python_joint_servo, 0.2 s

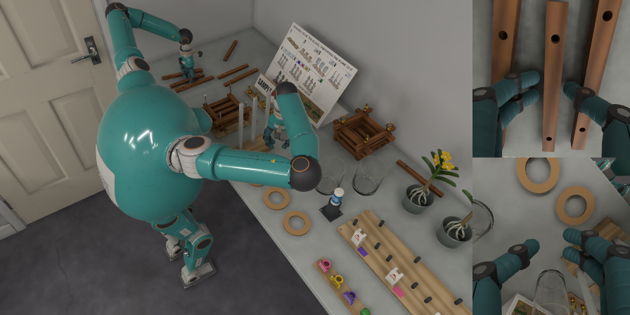R joints 100 83 -70 127 109 -91 -68, 350 -235 205, -1 -1 -100, -70 71 0, 25, tips 0 -22 146, 12 21 147, -12 20 146. L joints 64 102 -79 111 -86 61 -68, 349 475 16, 0 1 -100, -2 -100 -1, 26, tips 0 22 145, 12 -21 147, -12 -21 146. Torso joints 476. Base. Camera -240 -866 1178, 34 53 -78, 84 -54 1
right.servo_j([1.737, 1.444, -1.230, 2.213, 1.900, -1.581, -1.183])
right.gripper.move(0.025)
right.move_thumb(0.000, -0.022, 0.146)
right.move_index(0.012, 0.021, 0.147)
right.move_middle(-0.012, 0.020, 0.146)
left.servo_j([1.116, 1.783, -1.374, 1.933, -1.499, 1.064, -1.179])
left.gripper.move(0.026)
left.move_thumb(0.000, 0.022, 0.145)
left.move_index(0.012, -0.021, 0.147)
left.move_middle(-0.012, -0.021, 0.146)
torso.move(0.476)
base.move(0.000, 0.000, 0.000)

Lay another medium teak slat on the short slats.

right.servo_j([1.739, 1.442, -1.230, 2.212, 1.901, -1.583, -1.182])
right.move_thumb(0.000, -0.021, 0.146)
right.move_middle(-0.012, 0.021, 0.146)
left.servo_j([1.114, 1.781, -1.375, 1.931, -1.499, 1.063, -1.180])
left.gripper.move(0.024)
left.move_thumb(0.000, 0.020, 0.146)
left.move_index(0.012, -0.018, 0.147)
left.move_middle(-0.012, -0.018, 0.147)
